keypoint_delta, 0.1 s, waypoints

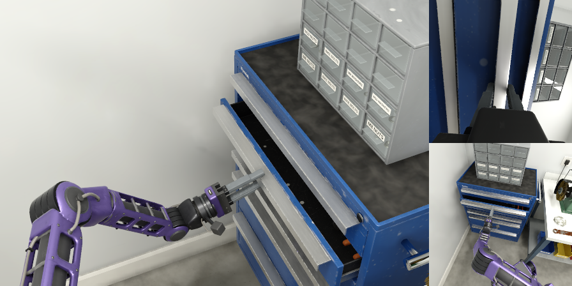R 79 995 966, 89 -25 37, -23 -97 -10, 24. Camera 1060, -2 67 74, 100 3 0

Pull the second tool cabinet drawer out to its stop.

R433499473495477498506523503
